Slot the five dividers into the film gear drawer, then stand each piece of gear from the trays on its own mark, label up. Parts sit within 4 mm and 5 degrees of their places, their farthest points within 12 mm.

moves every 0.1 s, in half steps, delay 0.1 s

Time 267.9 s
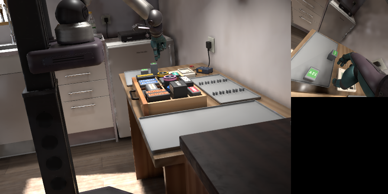C518 R508574654500600499508501600049t515515624i524579625m507579625r490540566l479539560e448462614

R479522613502480499500
R483524584502486499500
R489524553502490499500
R494524529
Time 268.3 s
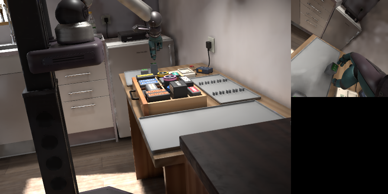C518 R505578671500600499497501600049t515515624i524579625m507579625r490540566l478539560e448469618

R498516513
hold
R498502501
hold
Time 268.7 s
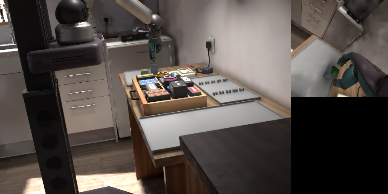C518 R505580674500600499495501600049t515515624i524579625m507579625r490540566l478539560e449471619

hold
hold
R498512501
R498526501
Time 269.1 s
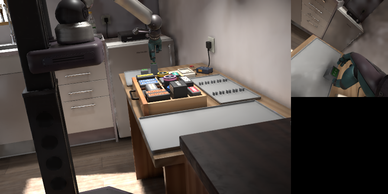C518 R505581674500600499495501600049t515515624i524579625m507579625r490540566l478539560e449472619

R499536502e503532512
R498538501t500505500i500495500m500495500
R498528499
R498520499t500505500i500495500m500495500
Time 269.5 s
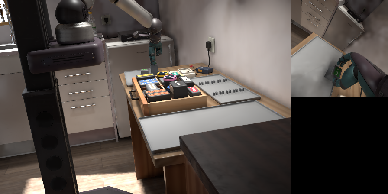C518 R505586675500600499495501600042t515518625i524575625m506576625r490540566l478539560e450476621

Rt500505500i500495500m500495500
Ri500495500m500495500
Rt500499500i500499500m500495500
Rt500504499i500498499m500498499r500500499
Rt501511498i499496499m500496498r500500497l500501498
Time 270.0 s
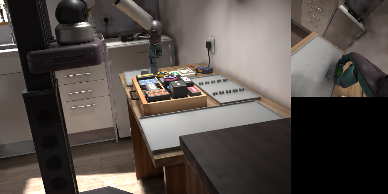C518 R505587675500600499495501600038t515519625i524572626m507571626r490540566l478539560e450477621

Rt501518496i499493498m500495497l501500497
Ri499493499m499494498r500500497l501501497
Rm499493498r500500497l501501497e517490493
Ri499492499r500500497e533478484
